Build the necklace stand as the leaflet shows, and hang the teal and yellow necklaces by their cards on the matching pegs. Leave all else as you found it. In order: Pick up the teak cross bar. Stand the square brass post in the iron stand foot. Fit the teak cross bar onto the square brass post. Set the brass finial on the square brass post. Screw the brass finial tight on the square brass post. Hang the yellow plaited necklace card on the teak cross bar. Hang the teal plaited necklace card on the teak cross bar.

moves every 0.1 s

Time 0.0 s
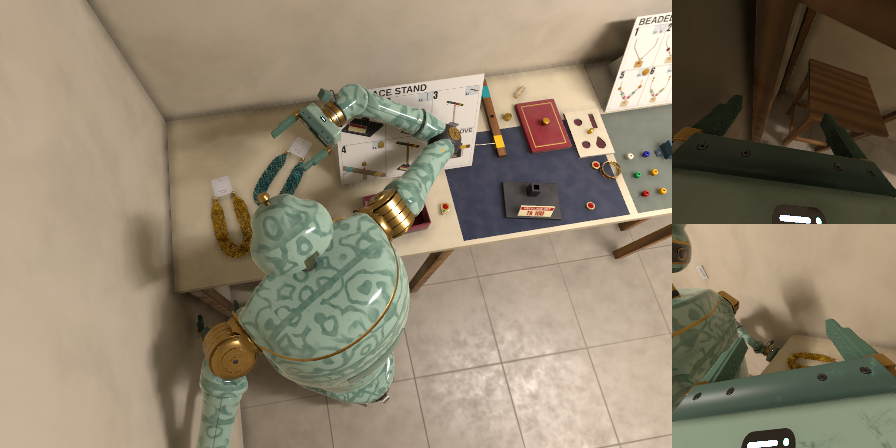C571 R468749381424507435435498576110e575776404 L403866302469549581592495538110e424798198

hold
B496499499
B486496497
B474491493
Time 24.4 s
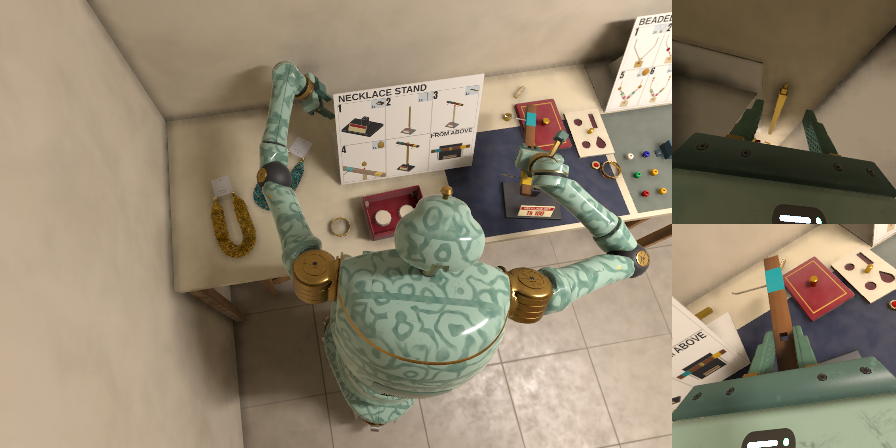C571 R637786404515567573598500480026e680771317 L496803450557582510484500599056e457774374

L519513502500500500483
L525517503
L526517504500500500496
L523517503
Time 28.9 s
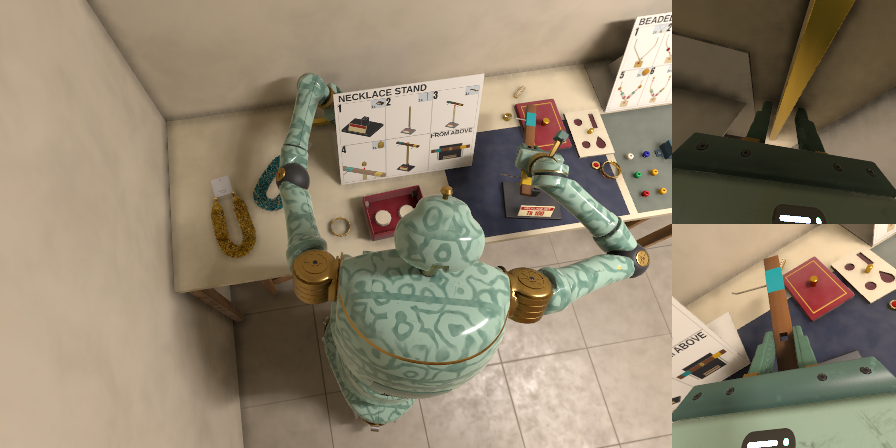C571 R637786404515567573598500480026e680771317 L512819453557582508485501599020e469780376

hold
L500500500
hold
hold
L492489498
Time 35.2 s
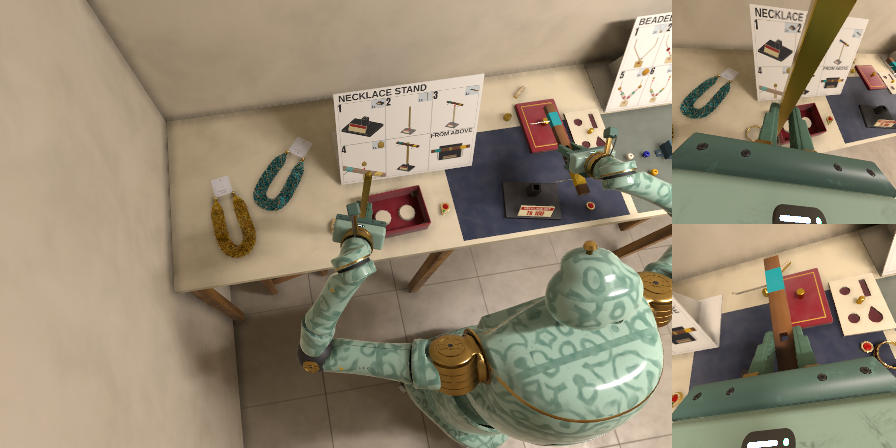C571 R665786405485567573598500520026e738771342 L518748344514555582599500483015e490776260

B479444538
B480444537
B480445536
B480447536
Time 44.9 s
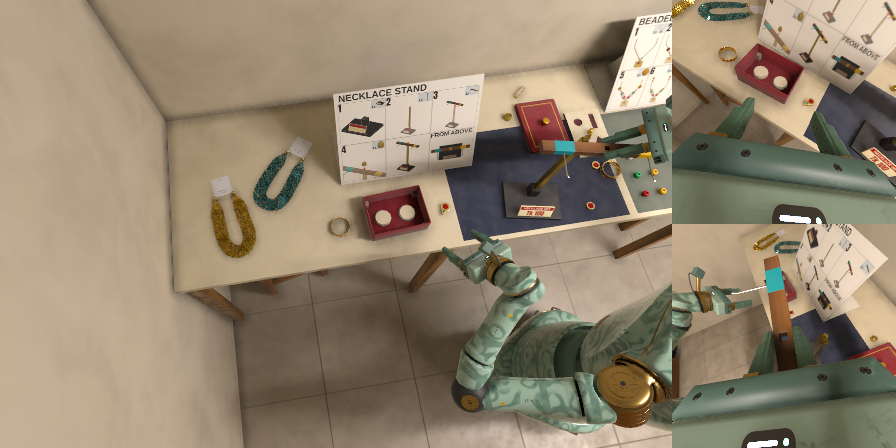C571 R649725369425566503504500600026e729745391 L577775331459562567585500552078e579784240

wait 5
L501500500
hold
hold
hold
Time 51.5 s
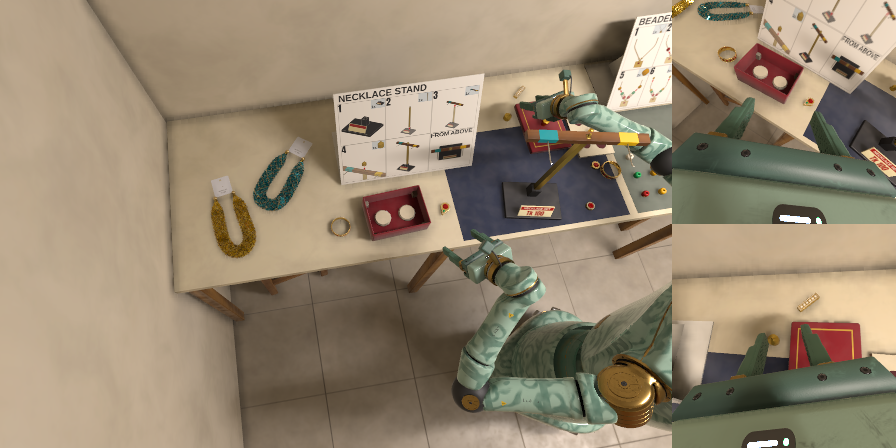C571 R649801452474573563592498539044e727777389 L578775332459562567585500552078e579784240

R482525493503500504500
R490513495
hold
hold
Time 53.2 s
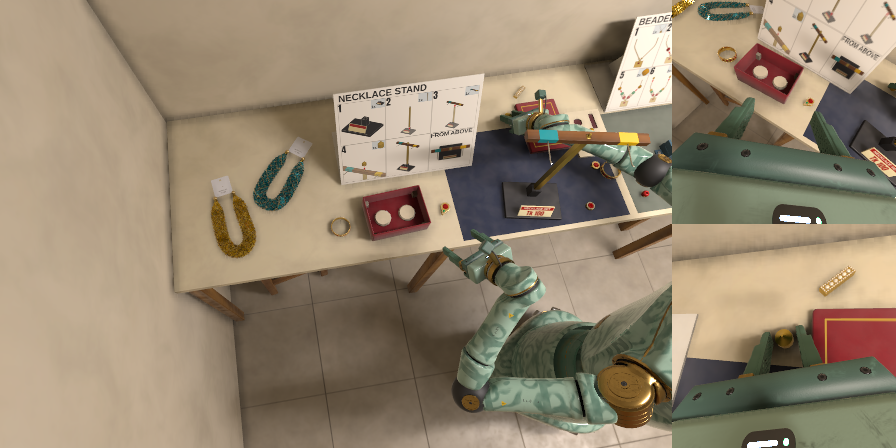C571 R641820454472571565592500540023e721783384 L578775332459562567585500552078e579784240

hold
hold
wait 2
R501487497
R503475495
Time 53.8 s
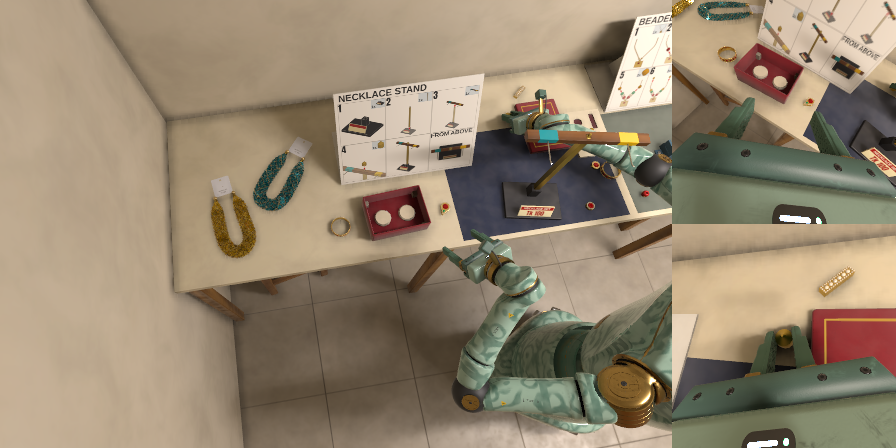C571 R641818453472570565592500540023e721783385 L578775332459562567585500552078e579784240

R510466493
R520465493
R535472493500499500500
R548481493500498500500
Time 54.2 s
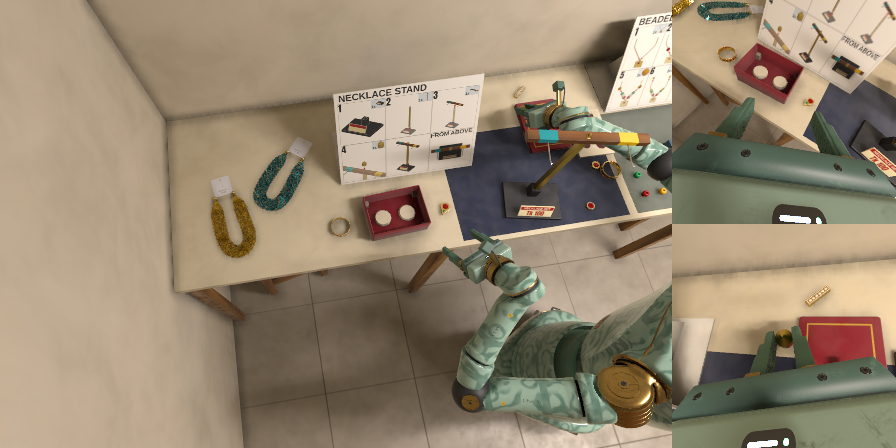C571 R649805450471570565592500540023e731780388 L578775332459562567586500552078e579784240

R554487493500497500500
R555488493500497499500
R555487493500497499500
R554484492
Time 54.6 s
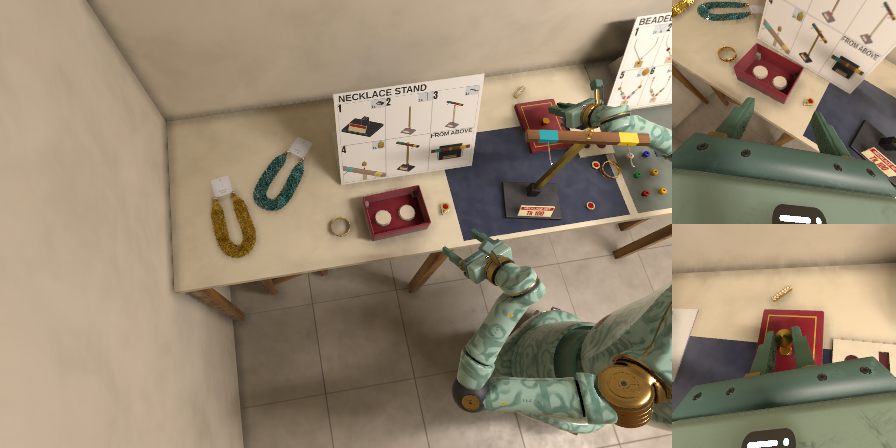C571 R672800447469570564590500544023e756779389 L578775332459562567586500552078e579784240

R550477489499497500500
R544471485499497500500
R537466483500497499500
R531464483500497499500
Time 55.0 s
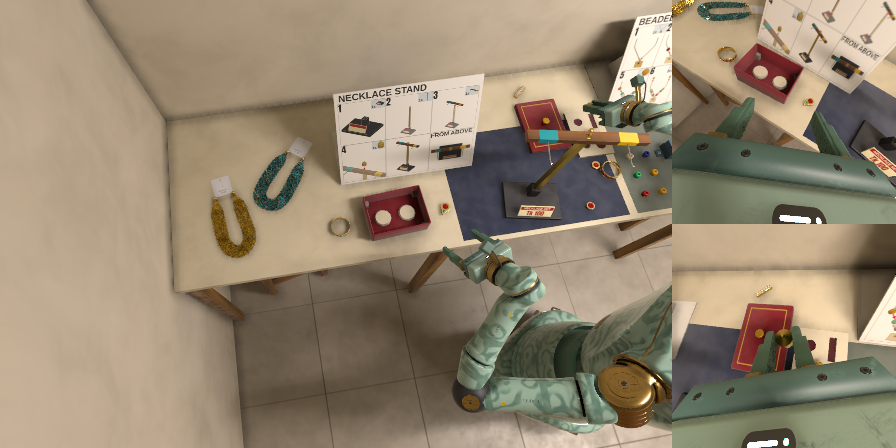C571 R689790442466570563588500547023e776771386 L578775332459562567586500552078e579784240

R524468486499497500500
R517477489499498500500
R509487494
hold
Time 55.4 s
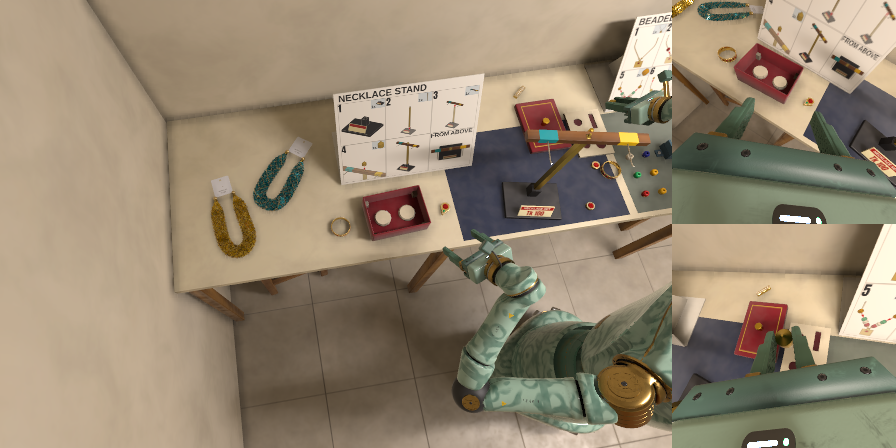C571 R699778436465570561587500550023e783765383 L578775332459562567585500552078e579784240

hold
hold
hold
R500497500 L501497499
R501493499e501494499 L501493499e498488496
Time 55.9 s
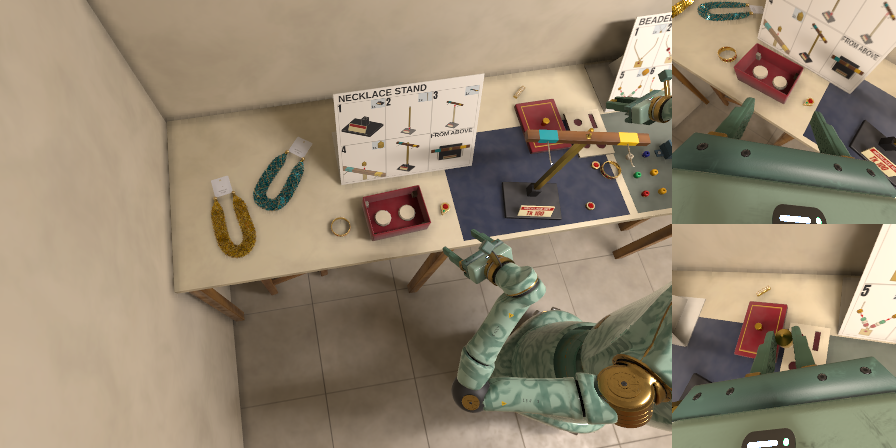C571 R699778436465571561587500550023e783765384 L578775332459562567585500552078e579784240

R501487499e501488498 L501487499e498477491
R502481498501500500500e500484497 L501481498e500471490
R501477498e499482497 L501477498e501468491
R501474499e497481497 L501474499e502467492
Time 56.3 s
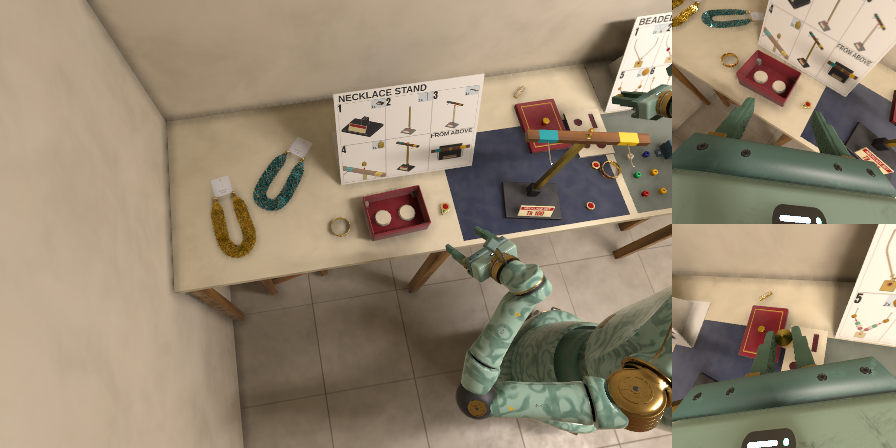C571 R699770436465570562587500550023e783759383 L578767331459562567585500552078e579772237

R500473500e497479497 L501473499e503468494
R501474500e498478497 L501475499e503471494
R500477499e499480497 L500477499501500500500e504473494
R500478499e499480497 L500478500e504475495
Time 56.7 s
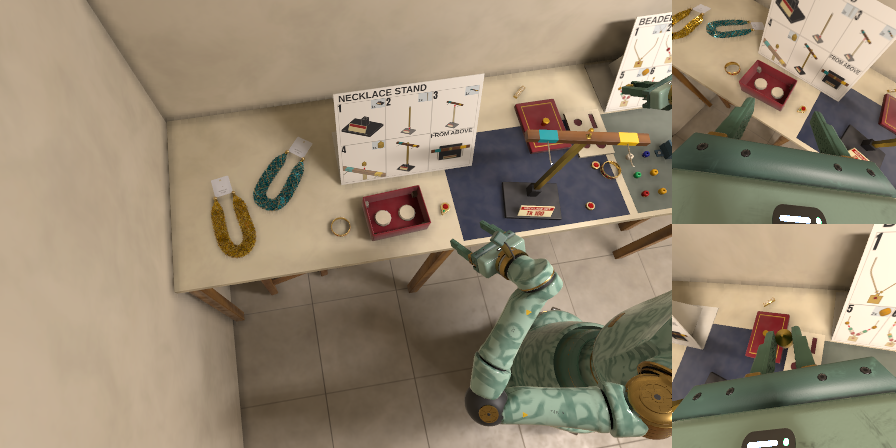C571 R699759436465570562587500550023e781750381 L578756331459561568585500552078e580759235

R500478499e499480497 L500479500e504475496
R500478500e499480497 L501479499e504475497
R500480500e499481497 L500479499e504476496
R501480499e500481496 L500480499e504476497
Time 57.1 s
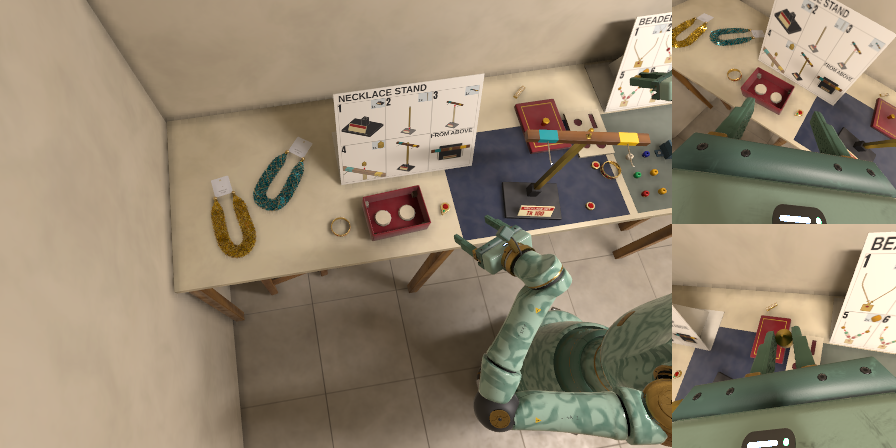C571 R699750436465570562587500550023e781741380 L578747331459561568585499552078e582748233

R500479499e500480497 L500480500e504476497
R500479500e499480497 L500479500e503476497
R500480500e499481497 L500480500e503477498
R500480500e499481497 L500480499e503477498
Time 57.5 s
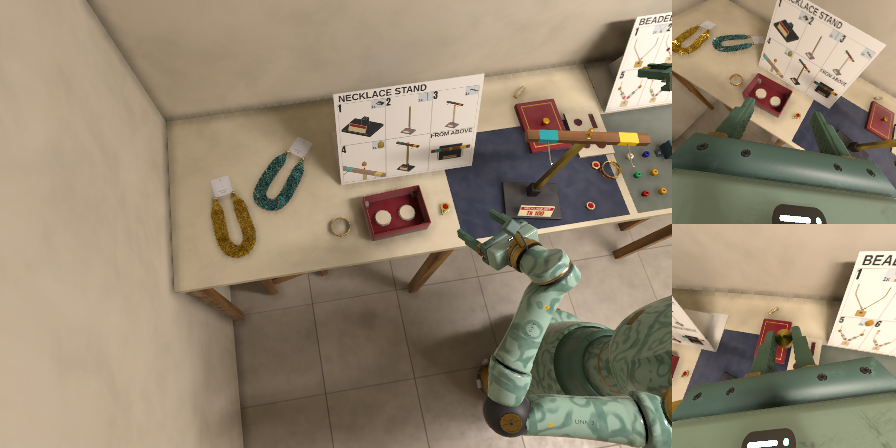C571 R699741436465570562587500550023e780732379 L578738331459561568585500552078e583738232

R500480500e499481497 L500480499e503477498
R500480499e499481497 L500480499e503477498
R500480499e499480497 L500481500499500500500e503477498
R500482500e500480497 L500483500e503477498
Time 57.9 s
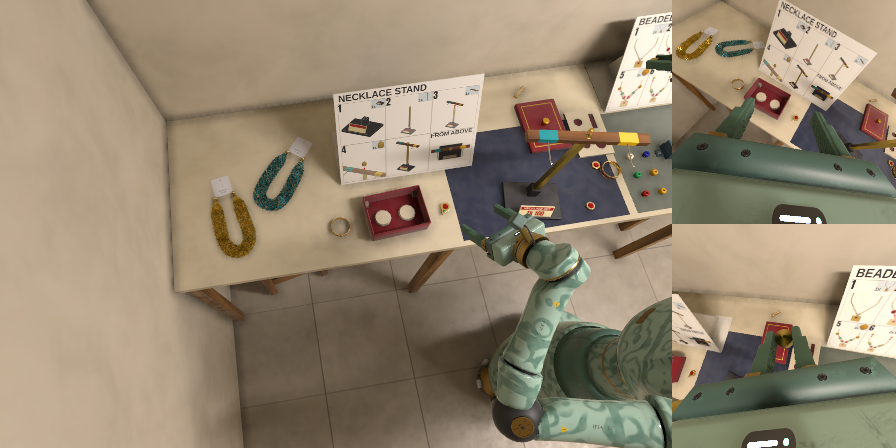C571 R699733436465570562587499550023e779724378 L578730331459562567585500552078e584728231

R500487500e500483497 L500487500e503479496
R500493500e500490498 L500493500e502487497
R500498500499500500500 Le500494498
hold
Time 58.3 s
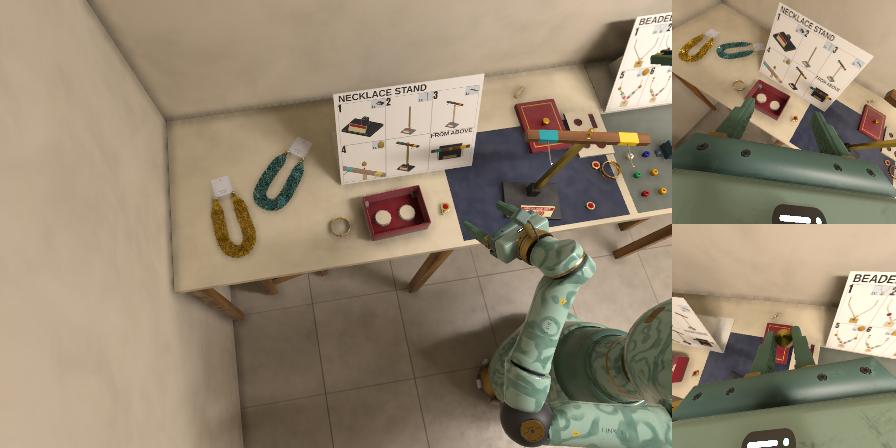C571 R699730436465571561587500550023e779719377 L578727331459562567585500552078e585722230

hold
hold
hold
R494495490501497500500
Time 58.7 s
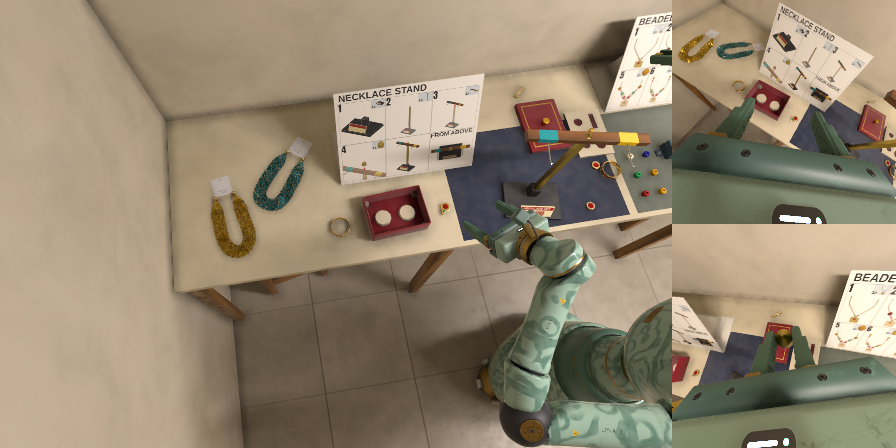C571 R699730436465571561587500550023e779719377 L578726332459562567585500552078e585722230

R487492479501494500500
R479489468500490500500
R474487460499488500500
R472487455500487500500
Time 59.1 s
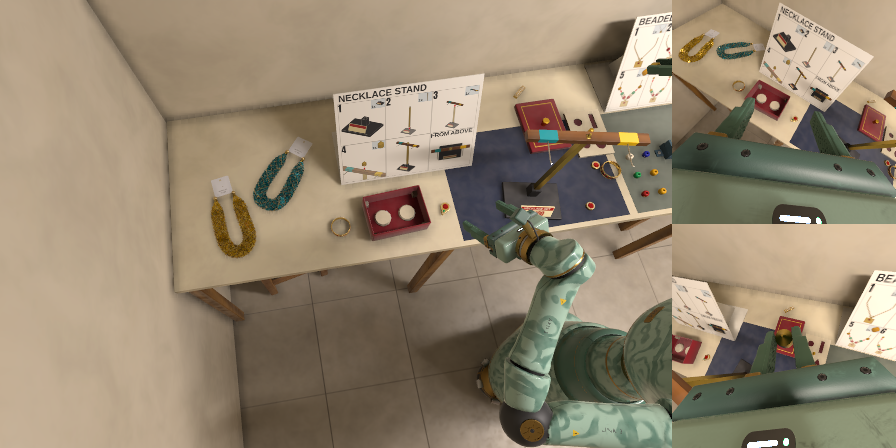C571 R692726426458570557581499559023e777718378 L578726332459562567585500552078e585722230

R470488454500486500500
R470491454500485500500
R470494454500485500500
R471497454500486500500
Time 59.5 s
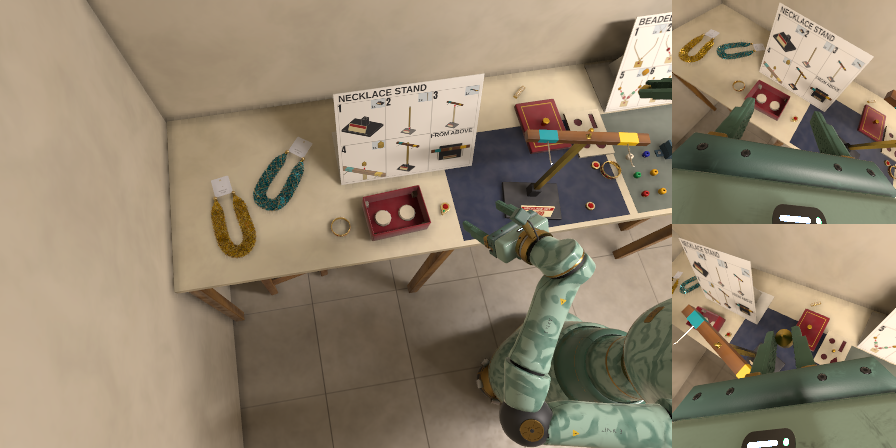C571 R677722404446570547565499576023e770718379 L578726332459562567585500552078e585722230

R472499455499486500500
R473501457499487500500
R474502459500487501500
R479502465500489501500
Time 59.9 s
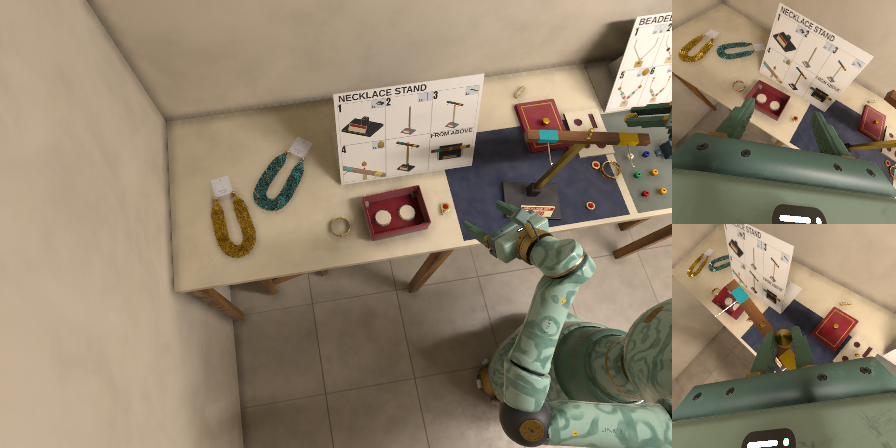C571 R666722388439571536551499586023e761718381 L578726332459562567585500552078e585722230

R485501474500492500500
R492500486
hold
R500499499
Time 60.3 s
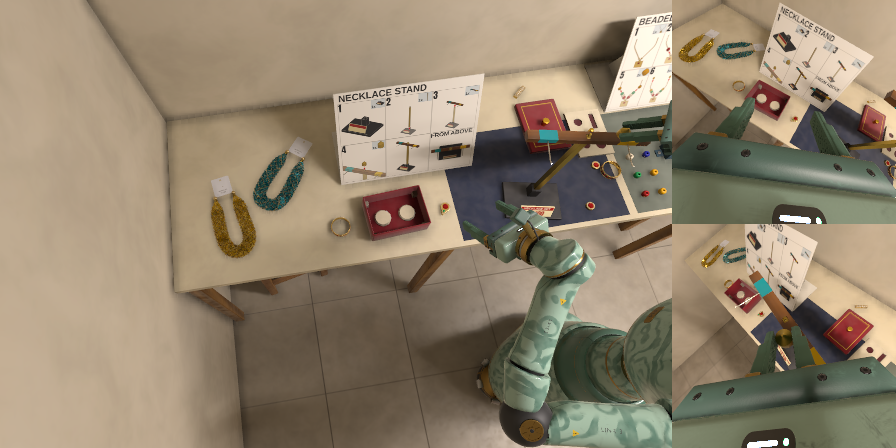C571 R661723379436570531542499591023e757718381 L578726332459562567585500552078e585722230

hold
hold
hold
R493504504
R485508508499499500500
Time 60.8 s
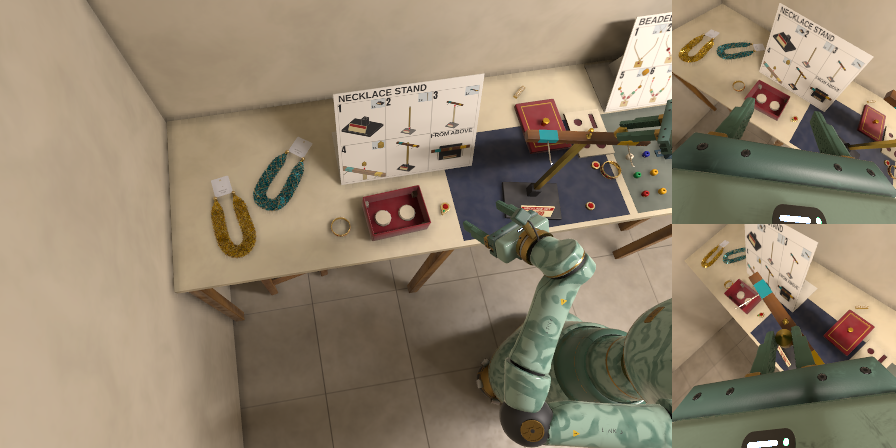C571 R659724380436571530542500591023e756719381 L578726331459562567585500552078e585722230

R481509509
R481508509
R483509508
R486510507
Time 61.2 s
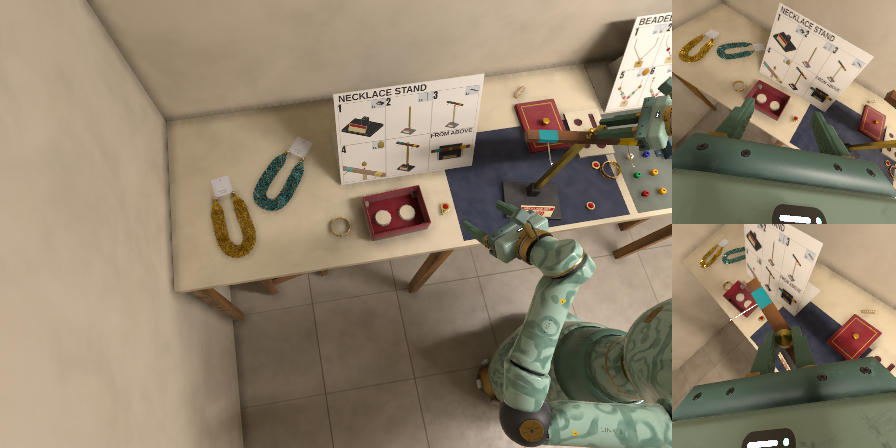C571 R650728384436571529541500591023e750722380 L578726332459562567585500552078e585722230

R491510504
R496509502
R499508500
R501507500
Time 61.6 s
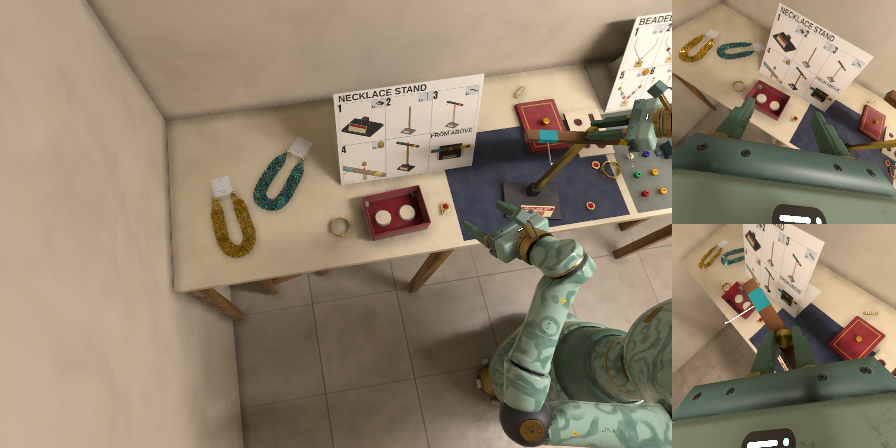C571 R649732385435570530541500591023e748725379 L578726331459562567585500552078e585722230

R501508500
R500509500499501499500
R500508500499505499500e496505498
R500504500499509499500
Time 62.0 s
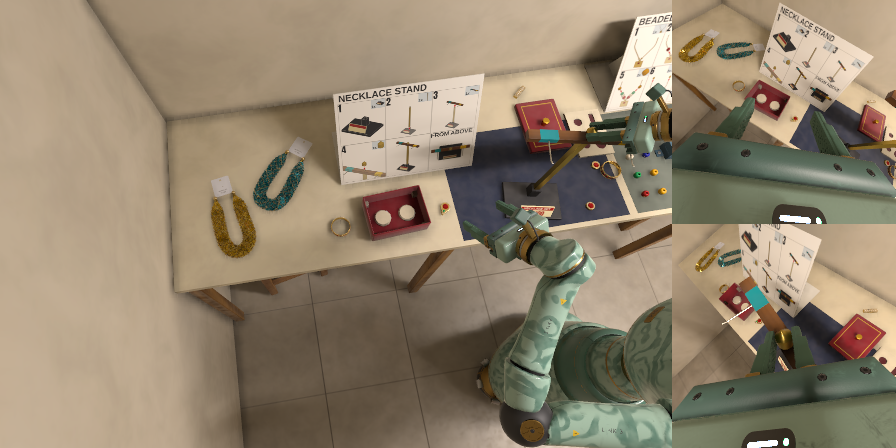C571 R649733385436570531544500590023e748726379 L578726332459562567585500552078e585722230

R500504500499510499500
R500504501500511499500
R501504500499511499500
R501504500499510499524
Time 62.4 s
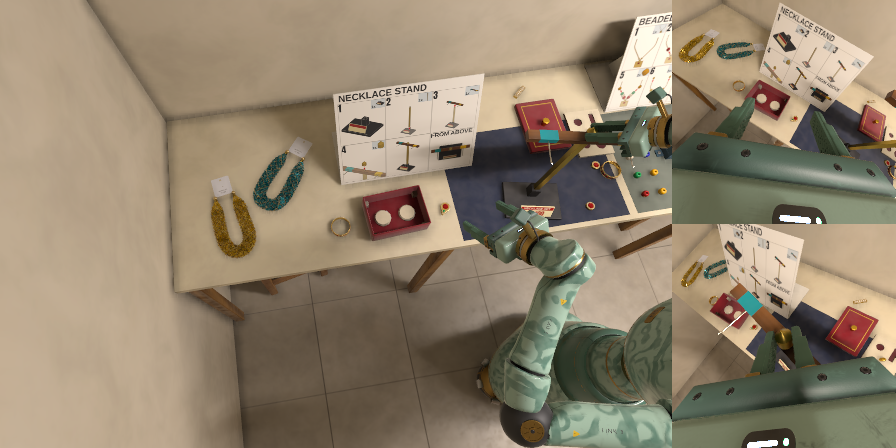C571 R649733385441570541558501582022e745725379 L578726331459562567585500552078e585722230

hold
R500502500500502499500
hold
R500497499
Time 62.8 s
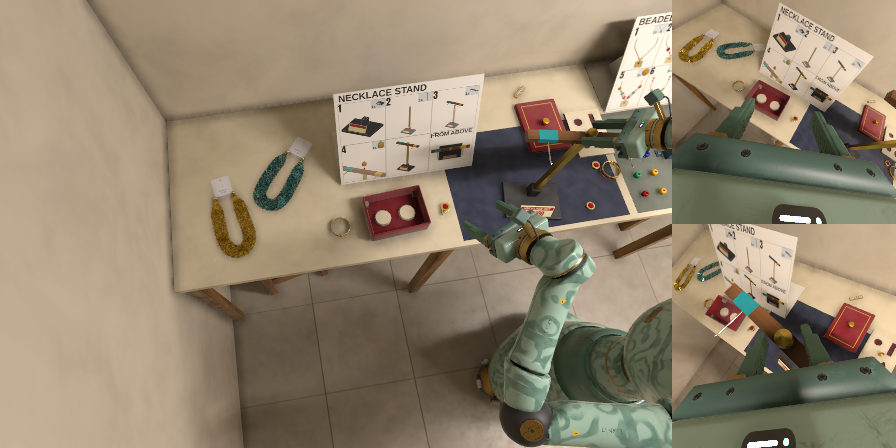C571 R649734385444571544562500579047e743725379 L578726332459562567585500552078e585722230

R500489499
R501481499500499498500
R501482499501493492500
R501488498502486486500
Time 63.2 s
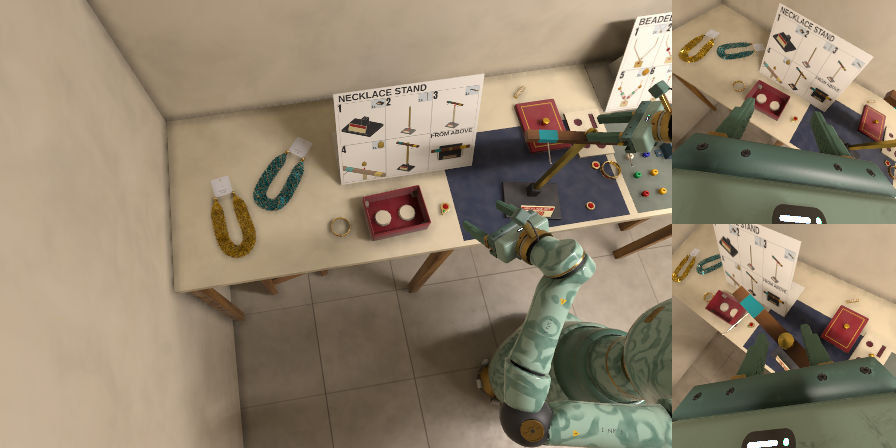C571 R649728385447575541556495583047e741720379 L578726332459562567585500552078e585722230

R502494498502480480500
R502498498502475475500
R501500498501470473500
R501501498499466472500e473480493
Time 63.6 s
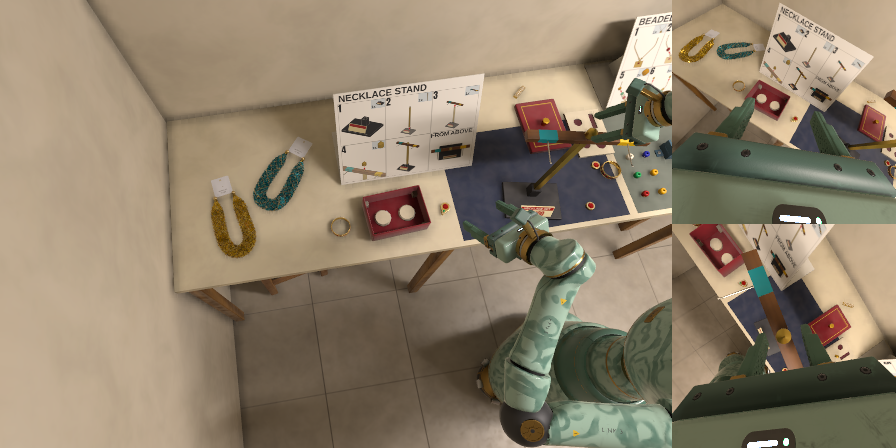C571 R650727385466591524514480597047e734710379 L578726332459562567585500552078e585722230

R501502498497464474500
R500504499495465477500
R500504499495469481500
R501504499495474485500
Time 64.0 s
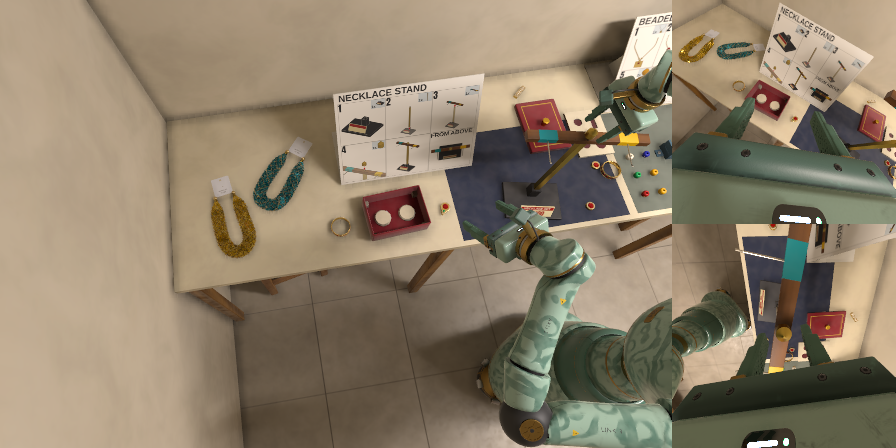C571 R650729384491599505461491592047e722703374 L578726332459562567585500552078e585722230

R501503499495481489500
R501502500496487493500
R500500500498493496500
hold
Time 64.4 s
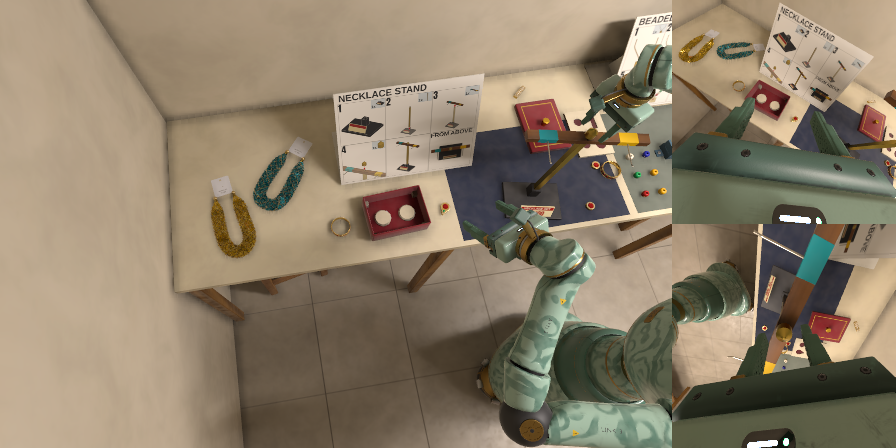C571 R650729385500600499446501584047e716701371 L578726332459562567585500552078e585722230

hold
R501500499
hold
hold
hold
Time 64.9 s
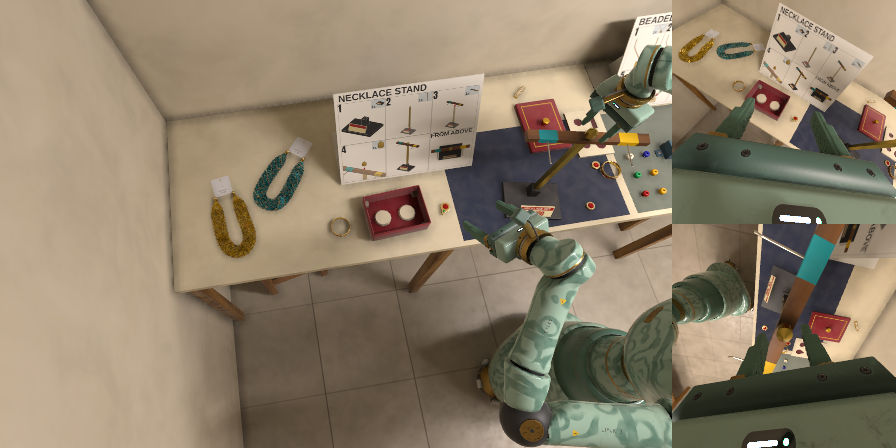C571 R650730384500600499446501584047e716701371 L578726332459562567585500552078e585722230

R501504500501499500495
R502509501501499500490
R502511501
R502510501500499500500
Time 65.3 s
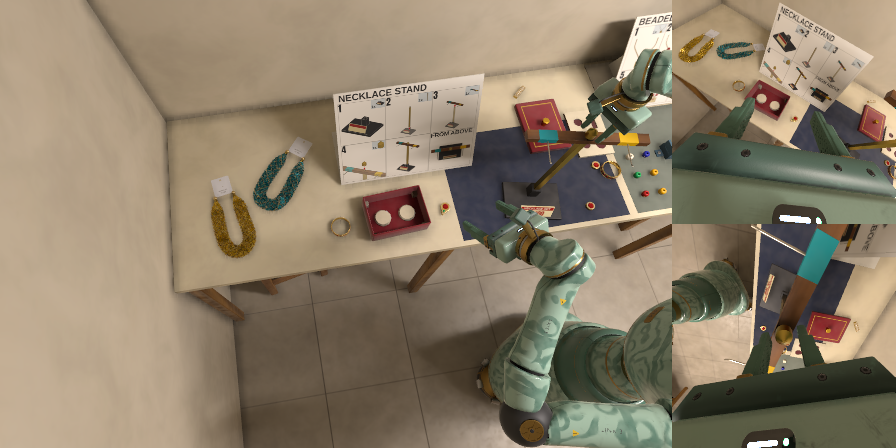C571 R650732385500600500445500584037e717703371 L578726332459562567585500552078e585722230

hold
R501501500500500500464
hold
hold
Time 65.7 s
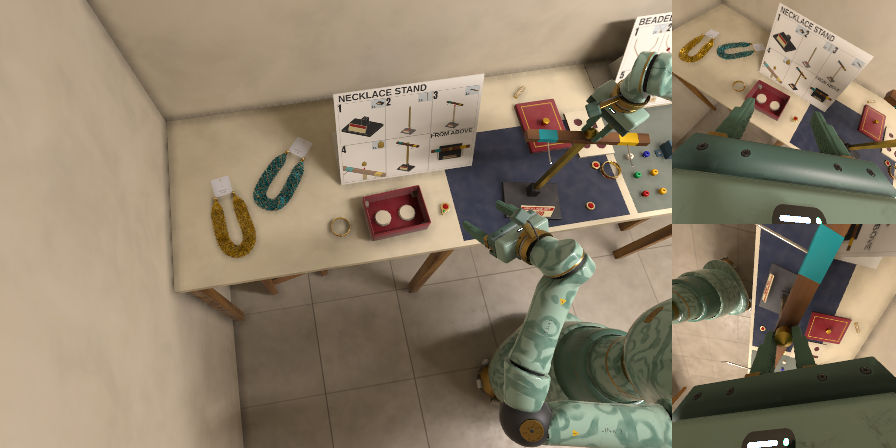C571 R650734385500600500445500583023e717704372 L578726332459562567585500552078e585722230

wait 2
R501501500
R501503500500503500500
R500503499500523500500
R500503499500546500500
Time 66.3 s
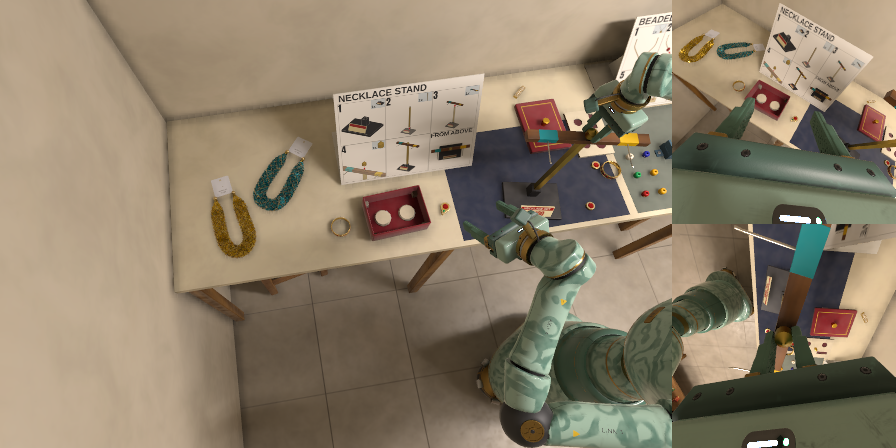C571 R651734385500600501466499594023e718704372 L578726331459562567585500552078e585722230

R500503500499556499500
R500503501499558499500
R500503500499558500500
R500503500499558500500
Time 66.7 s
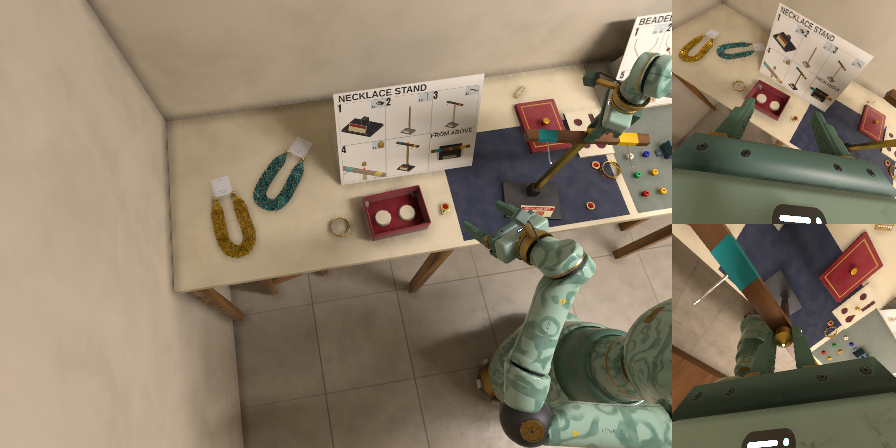C571 R651734385500600501548499587023e720697372 L578726331459562567585500552078e585722230

R500502500498558499500
R500502500498559499500
R500502499499559500500
R500502499499558500500
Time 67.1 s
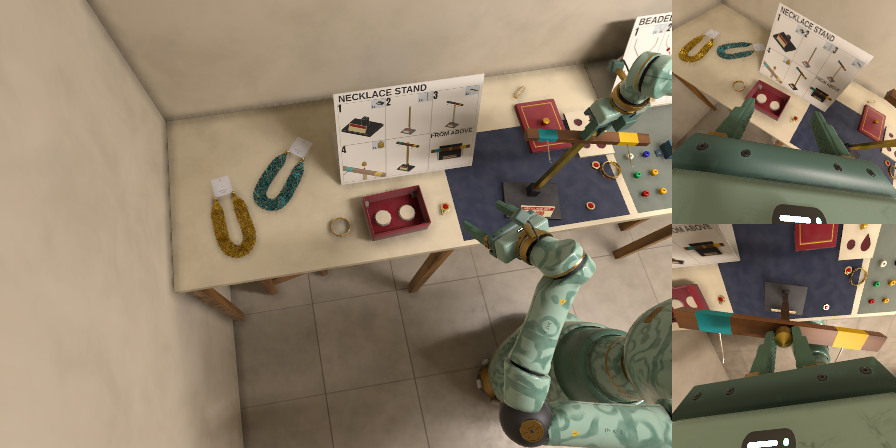C571 R651735385500600501598500519023e721691372 L578726331459562567585500552078e585722230

R500502499499558500500
R499502500499558499500
R499502499498558499500
R500502499499558500500e499483495
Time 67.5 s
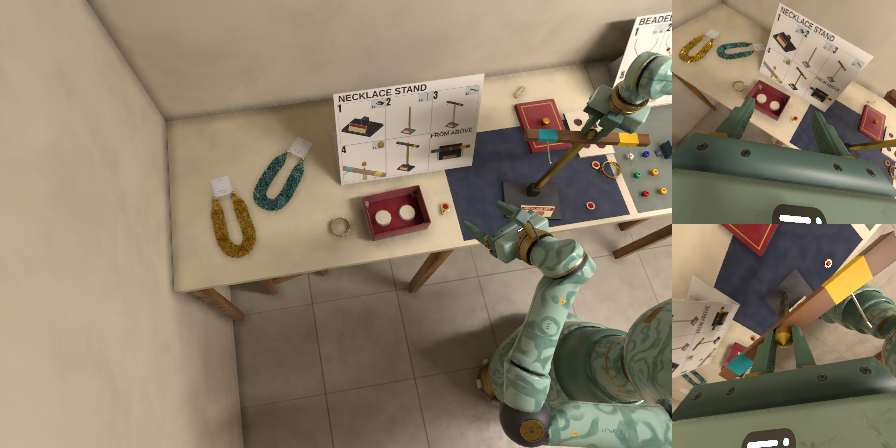C571 R650735385500600500579500438023e721686370 L578726331459562567585500552078e585722230

R500502500499558500500
R500502500499558500500
R500502500499558500500
R500502500499558499500e499496497
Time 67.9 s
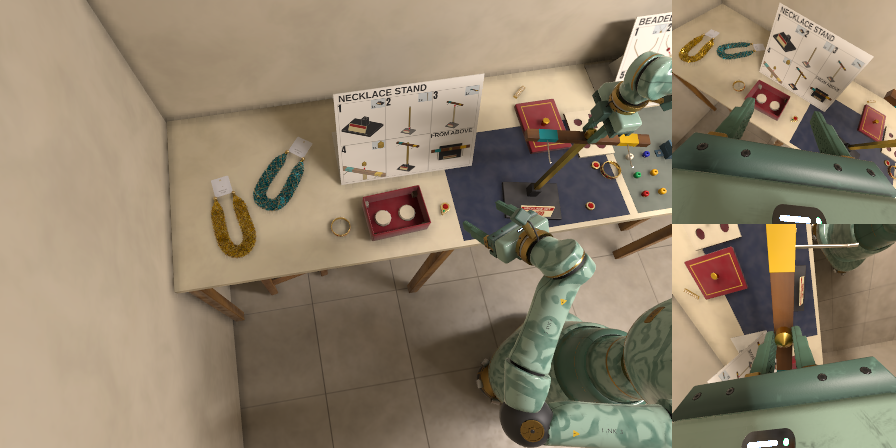C571 R650735385500600501504501400023e721679368 L578726331459562567585500552078e585722230

R501502499498558499500e499501500
R501502499498558500500e500500501
R500502500499558500500e500502501
R500502499499558500500e499502501
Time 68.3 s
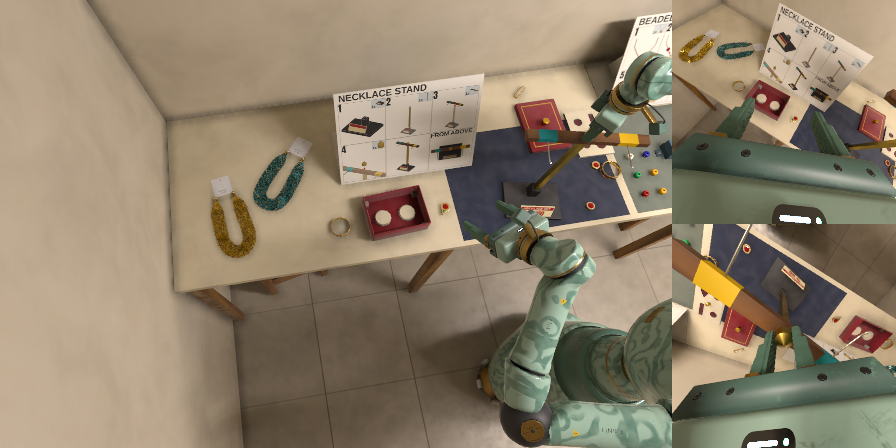C571 R651735385500600501426501432023e721679368 L578726331459562567585500552078e585722230

R500501499498558500500e500502501
R500501499498558500500e500500500
R500501500499558500500e500500500
R500501499499554500500e500503502
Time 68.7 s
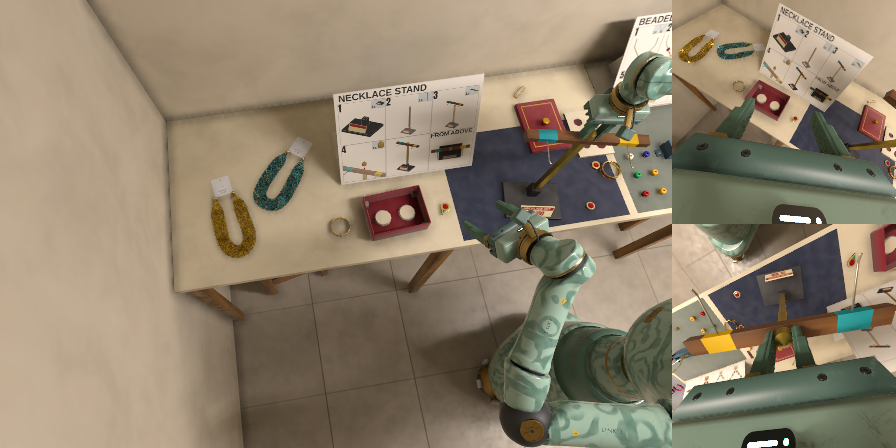C571 R651735385500600501401500512023e721679368 L578726332459562567585500552078e585722230

R500501499499534500500
hold
R500501500500502500500
hold
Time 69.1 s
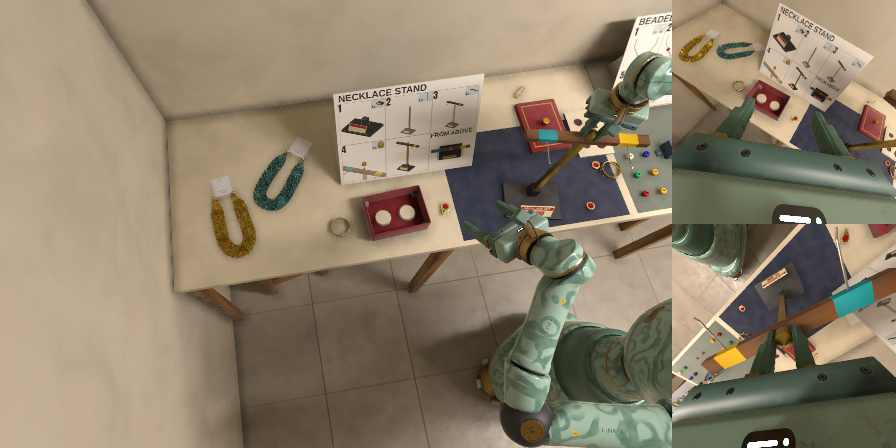C571 R651735385500600500405500531023e721679368 L578726331459562567585500552078e585722230

R500501500500500500513
hold
hold
hold
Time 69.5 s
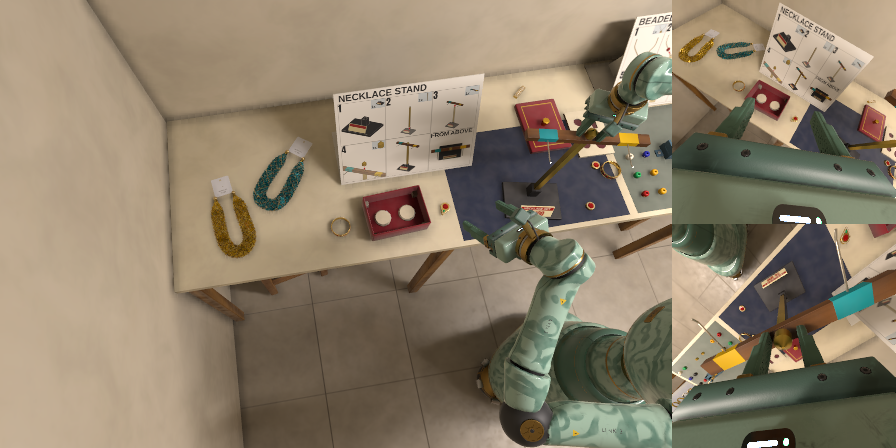C571 R650735385500600500405500531036e721679368 L578726332459562567585500552078e585722230

R501499499500496500500
R501500499500475501500
R500500500501453501500
R501500500501443500500 L501500500
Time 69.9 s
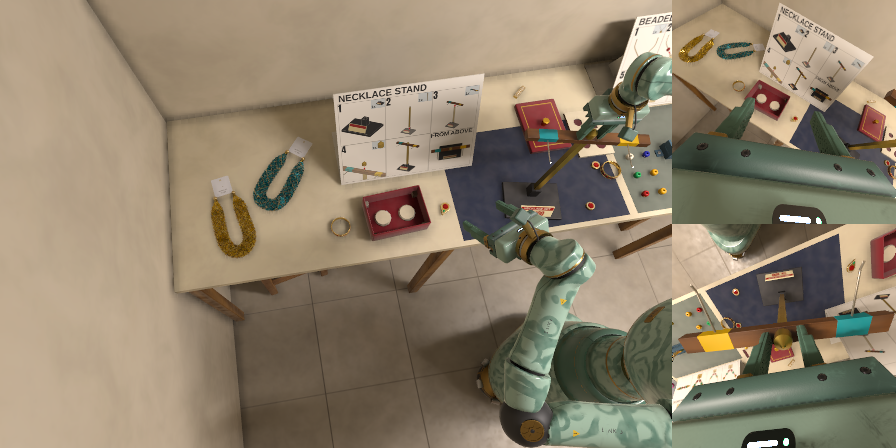C571 R650735385500600500401500485036e721682369 L578726332459562567585500552078e585722230

R501499500501442500500
R500499500501441500500
R501500500501441500500
R501500500501441501500
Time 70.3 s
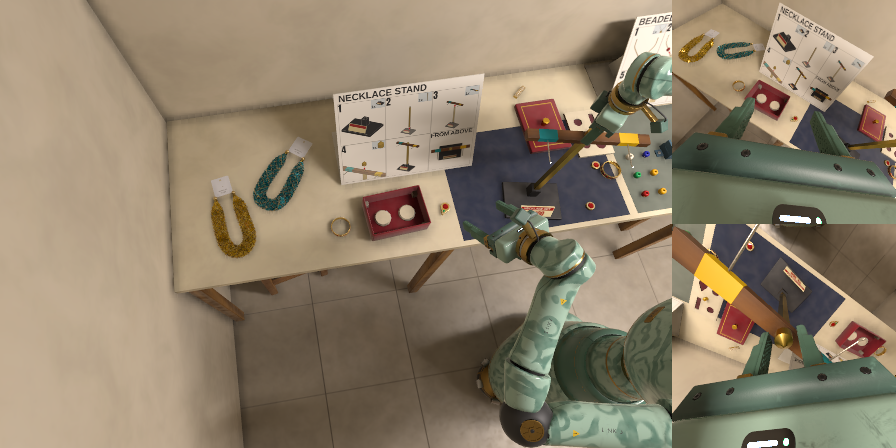C571 R651735385500600500449500414036e721689371 L578726332459562567585500552078e585722230

R501500500501442501500
R500500499501442500500
R500500499501441500500
R500500499501441500500
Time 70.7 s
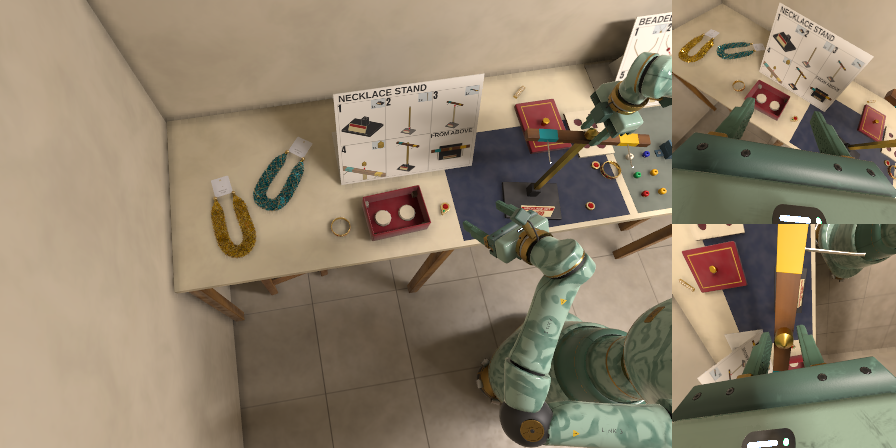C571 R650735385500600500534500406036e720696372 L578726332459562567585500552078e585722230

R501500500501441501500
R501500500501441501500
R501499500501442501500
R501499500502442500500
